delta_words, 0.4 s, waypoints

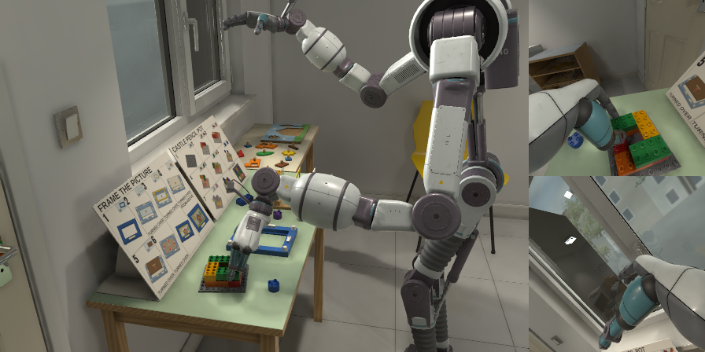R -93 163 1892, -51 21 -83, -86 -19 48, 119, tips 21 -14 152, 30 130 154, 6 130 155. L -109 720 1074, -35 94 -2, 4 4 100, 14, tips 22 -35 153, 23 -81 154, 9 -56 78. Camera 1510, -1 38 92, 100 3 0

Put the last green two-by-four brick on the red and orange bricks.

R up 1 tipaway 0t500500500m500500500 L up 11 tipaway 0 open 3t500502500i500498500m500500500
